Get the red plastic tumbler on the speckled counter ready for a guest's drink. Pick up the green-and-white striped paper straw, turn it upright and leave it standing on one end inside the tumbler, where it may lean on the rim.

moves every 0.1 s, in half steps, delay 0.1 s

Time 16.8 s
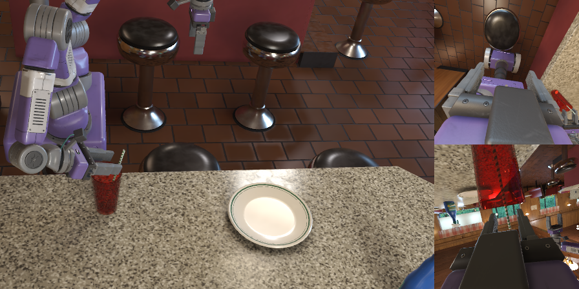C540 R467739503579541546449500586052e425658524 L512714618500600500517500402094e444660650

R461474475500500500535
R452464470
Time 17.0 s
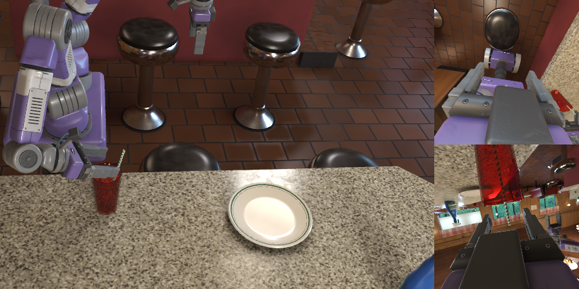C540 R463737501579541546449500586070e425658524 L512714618500600500517500402094e444660650

R448456470
R448452470
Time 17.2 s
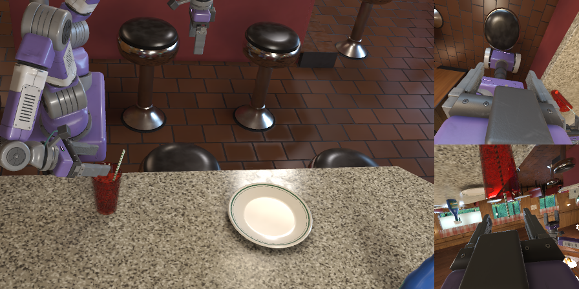C540 R456731497579541546449500586084e424658524 L512714618500600500517500402094e444660650

R456450473
R462454477
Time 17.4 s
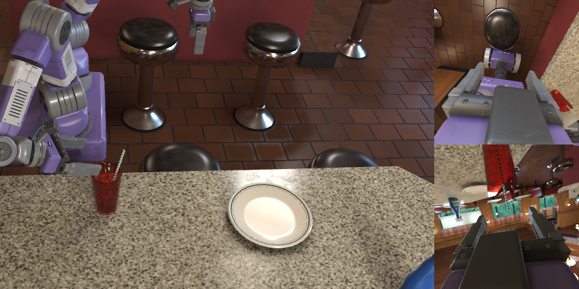C540 R452727494579541546450500586094e424658525 L512714618500600500517500402094e444660650

R473464483
R483476490
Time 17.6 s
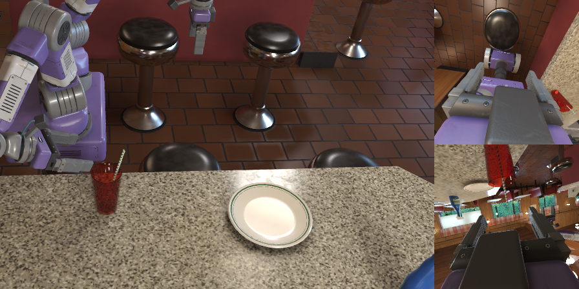C540 R448722492579541546449500586094e423658525 L512714618500600500517500402094e444660650

R491488495
hold
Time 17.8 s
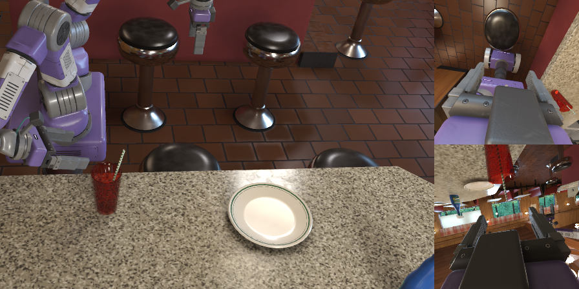C540 R447720491579541546449500586094e423658525 L512714618500600500517500402094e444660650

hold
hold
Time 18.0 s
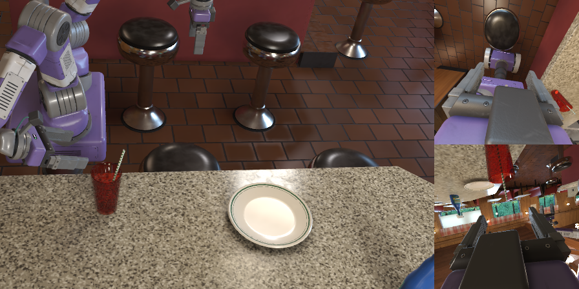C540 R446720491579541546449500586094e423658524 L512714618500600500517500402094e444660650

hold
hold
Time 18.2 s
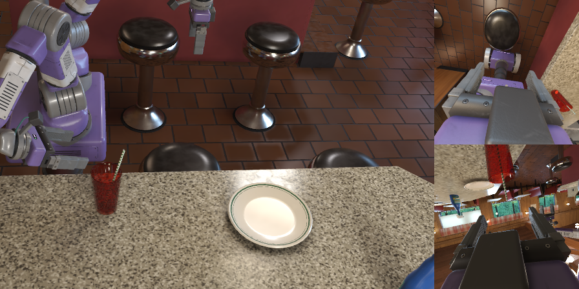C540 R446720491579541546449500586094e423658524 L512714618500600500517500402094e444660650

hold
hold
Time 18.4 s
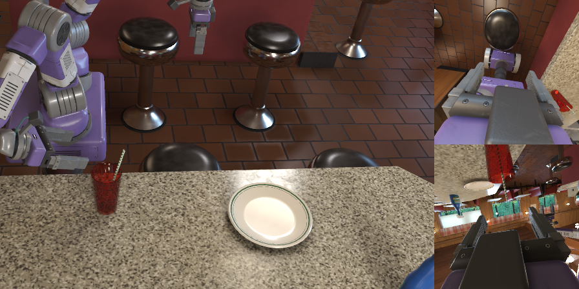C540 R446720491579541546449500586094e423658524 L512714618500600500517500402094e444660650

hold
hold
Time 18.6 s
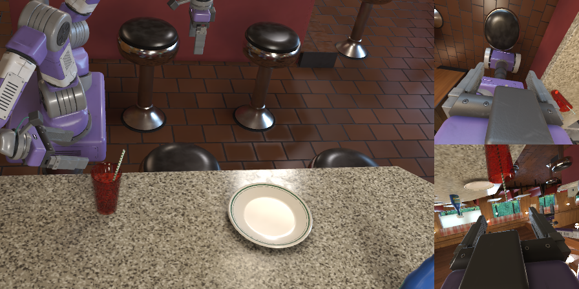C540 R446720491579541546449500586094e423658524 L512714618500600500517500402094e444660650

done
